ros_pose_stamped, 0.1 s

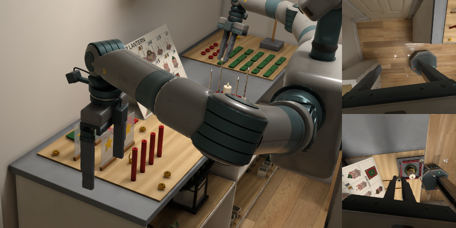R 513 -769 201, 10 28 -95, -94 35 0, 19. L 426 475 392, 0 0 -100, 0 -100 0, 128. Base. Camera -44 1377 1068, 30 -83 -47, -92 -38 8
right_pose: {position: {x: 0.5126, y: -0.7692, z: 0.2008}, orientation: {x: -0.564, y: 0.812, z: 0.087, w: 0.123}}
right_gripper: {position: 0.0190}
left_pose: {position: {x: 0.4262, y: 0.4754, z: 0.3918}, orientation: {x: 1.000, y: 0.000, z: -0.001, w: 0.000}}
left_gripper: {position: 0.1280}
base: {forward: 0.0000, left: 0.0000, turn_left: 0.000}

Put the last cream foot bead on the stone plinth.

right_pose: {position: {x: 0.5127, y: -0.7694, z: 0.1776}, orientation: {x: -0.564, y: 0.812, z: 0.087, w: 0.123}}
right_gripper: {position: 0.0168}
left_pose: {position: {x: 0.4263, y: 0.4754, z: 0.3918}, orientation: {x: 1.000, y: 0.000, z: 0.000, w: 0.000}}
